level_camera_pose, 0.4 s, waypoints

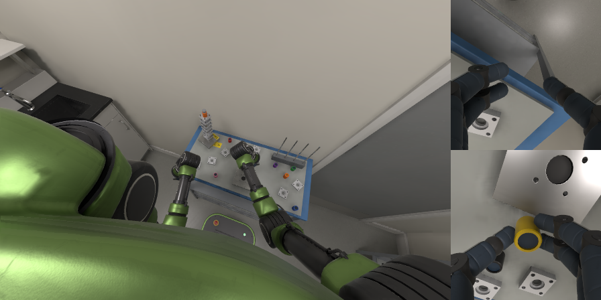R 141 842 355, 0 100 0, -99 0 -15, 17, tips 0 -18 145, 12 17 146, -12 17 146. L -231 852 286, 0 100 0, -99 0 -17, 35, tips 0 27 145, 12 -25 147, -12 -25 147. Base. Camera 910, 0 87 49, 100 0 0
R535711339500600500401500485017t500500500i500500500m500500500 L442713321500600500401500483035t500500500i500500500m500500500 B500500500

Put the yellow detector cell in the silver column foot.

R528708325500600500406500467002t500507498i500493498m500493498 Li500500501m500500501
